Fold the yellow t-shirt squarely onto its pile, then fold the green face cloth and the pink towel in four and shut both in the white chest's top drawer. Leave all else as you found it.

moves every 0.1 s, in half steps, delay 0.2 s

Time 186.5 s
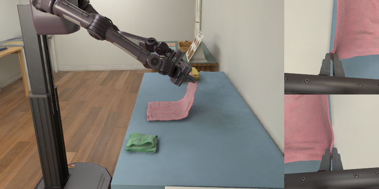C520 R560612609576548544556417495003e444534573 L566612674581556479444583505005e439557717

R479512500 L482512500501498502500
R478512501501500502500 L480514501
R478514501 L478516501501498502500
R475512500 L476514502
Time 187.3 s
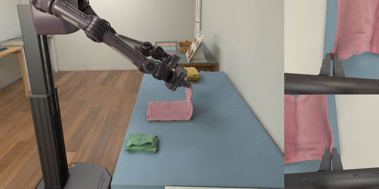C520 R552619609574550546558419495003e441536569 L558620674580558482442581504005e433561718

R469516501499498503500 L469516501502498504500
R464516501500498504500e496500493 L465518503502498504500
R462516500e498500492 L460518501502498504500
R458518502502498504500 L456522503502498504500
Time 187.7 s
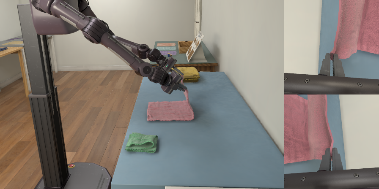C520 R546624610572552546560420496003e440536566 L551624674579560484440580504005e429564720

R455520501 L456520503502498504500
R456520503500498504500 L455520501500496504500
R456522503 L455522501
R458520502501498502500 L455524501501498502500
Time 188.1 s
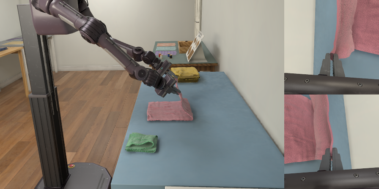C520 R537629610570554547562422496003e438536561 L542629675577562486437578504005e422567723

R457522500502498504500 L456522503502498504500
R458524502500498504500 L458522502502498504500
R460526501500500504500 L458526502502498504500
R460526501500500504500 L457528500503498505500
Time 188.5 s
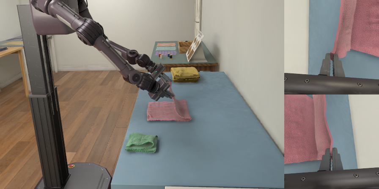C520 R528634610568555548564424497003e435537558 L532635675576564488436576503005e416569725

R458526502500498504500 L458526502501498506500
R458526502500498504500 L458526502500498504500
R460528501500498504500e496510505 L458528502502496504500
R460528501500498504500 L460528501502498504500
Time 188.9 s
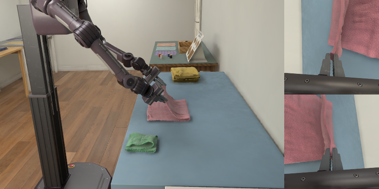C520 R518641610565558549567426497003e432540557 L522642675573567490432574503005e411571726

R465526503500498504500 L462528502500498504500
R467526502501500506500 L465526503500498504500
R471524502 L469526501502498504500
R473522501502498504500 L474524503502498504500
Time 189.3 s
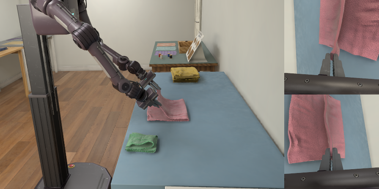C520 R512647611563560550570429497003e430542557 L515648675571570492430572503005e407572726

R476522502 L476524502
R478522501499500503500 L476522502499498503500
R479522502499500503500 L476522502500498504500
R479520502499500503500 L479520502
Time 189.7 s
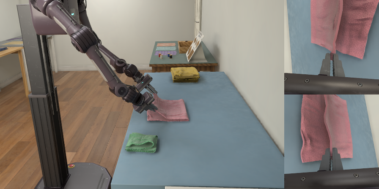C520 R507652611561561551571430497003e428545558 L510653676570571493429570502005e405573726

R480520501499500503500 L480520501501500502500
R483520502499498503500 L482520500501500502500
R483518502500498504500 L485520501502500504500
R487518500 L487518500
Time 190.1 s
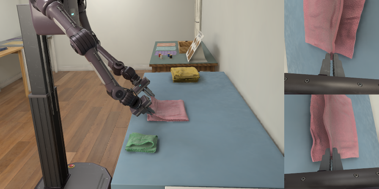C520 R503658611559562551573432498003e427548560 L506659676568573494427568502005e404573724

R489518501 L489516501499500503500
R494508501 L492510502
hold
R497498499
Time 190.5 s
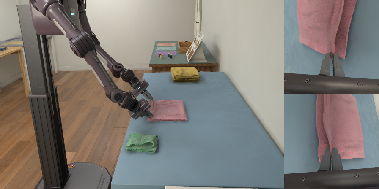C520 R501661611559563551574433498003e426551562 L504662676567574494426567502005e404573723

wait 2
R498498501501500502500
hold
L500500500
hold
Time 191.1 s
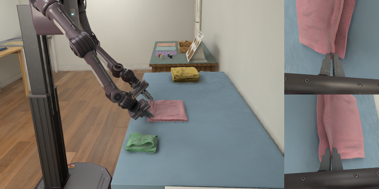C520 R501661611558563551574433498003e426551562 L504662676567574494426567502005e404574723

L497498499
hold
hold
hold
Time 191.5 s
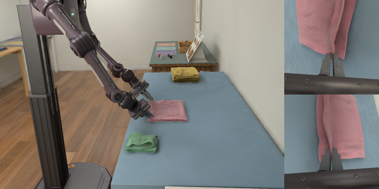C520 R501661611558563552574433498003e426551562 L504662676567574494426567502005e404574723

R498494501499500498507 L498496501500498500505
R497492499499500498517 L498492501500498500516
R496492500500500500500 L497492499
R496490500500500500527 L496492502500500500527
R496490500 L496492500
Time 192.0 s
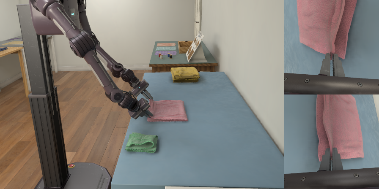C520 R501660611559563551574433498023e426550560 L504661676567574494426567502016e404574723

R495492498 L496494500500500500510
R490494498497502504500 L491494500501502502500
R486494496497504506504 L487494500501502506500e493502499
R480494492495504507500 L480494501499500507500
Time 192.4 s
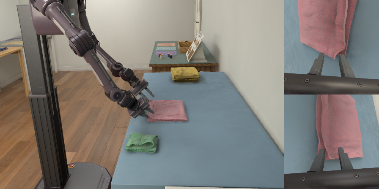C520 R499659610558564550575434498034e426548558 L503660676566575494425566503034e403573725

R476494488495504507500 L473496501499500507503
R472494490495504507500 L470498503501500506500
R469496489495504507504 L468496504501500506500
R472494490497504506500 L467496502499500507500
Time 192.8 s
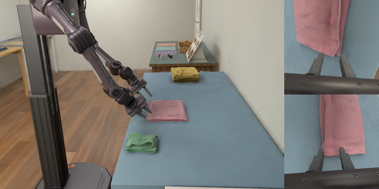C520 R494658608556569545579438498038e426544553 L497659676561579495421562503037e399574726

R474494489496502509500 L471496502499500507503
R479494491495502507500 L479496502501500506500
R486492494495504507500 L487494500499498507500
R489490497491504509500 L490490498498496510500
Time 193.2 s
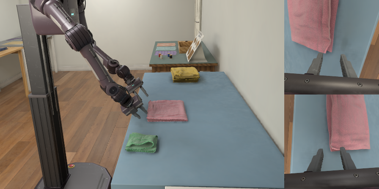C520 R489657606553574542582443498038e425540549 L492658676557582495418557503040e396573729

R495486498490504510500 L494486497497494511500
R495480498488504511500 L495482498497492511500
R496474497488504511500e503480489 L496476500498492513500
R496470497488504511500 L496472500498492513500
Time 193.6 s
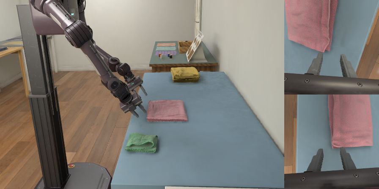C520 R488654605548580535586449499038e427536547 L491656675551586495414551498040e395574728

R495468498489504513500 L497468499497494511500
R497464499489504513500 L497464499497494511500
R498464501490504510500 L498466501498492510500
R499478503492502506500 L499480503
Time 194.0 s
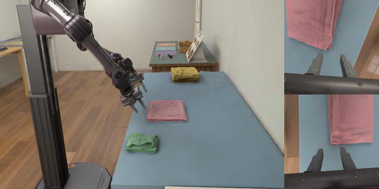C520 R488646604541588525590457501038e428530545 L490648675542590496410542492040e394574727

L498492501499498503500
L498498501
hold
R496498502
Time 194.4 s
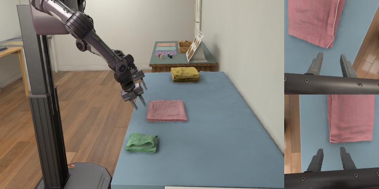C520 R488645604539589522591459501038e429528545 L490646675541591497409540490040e394574725

hold
R499496507498496501500 L494496501499498503500
R504492516496492505500 L487492498498492505500
R506488524494488506500 L484488495498488508500
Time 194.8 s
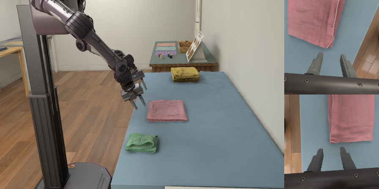C520 R487644605539589523592460503038e429528545 L490646675540592497409539489040e394574725

R506488524492486506500 L481488499498488508500
R504488525492488506500 L481488499498488508500
R504488525492488506500 L482488496498488510500
R504488525492486506503 L482488496500488509500
